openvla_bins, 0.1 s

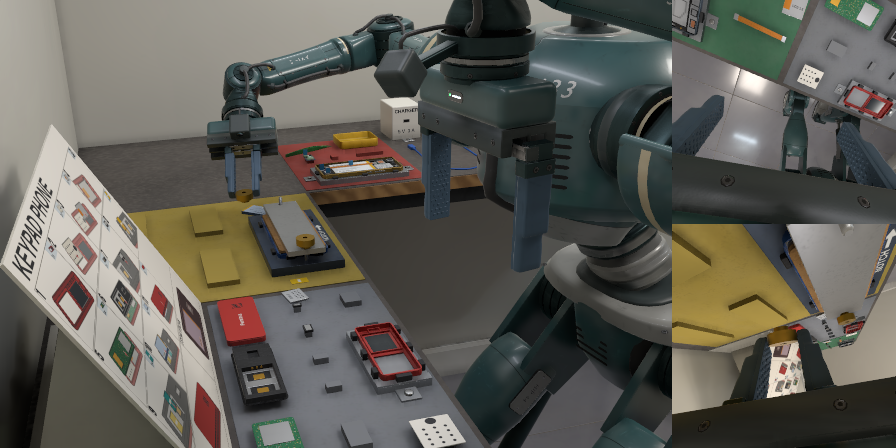R -146 -57 1216, 8 87 -49, 100 -8 1, 27. L 112 2 606, 3 93 37, -42 -32 85, 110. Base. Camera 475, -3 -93 -37

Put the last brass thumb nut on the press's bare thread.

138 123 138 123 119 127 40 128 128 128 128 128 128 255 128 128 128
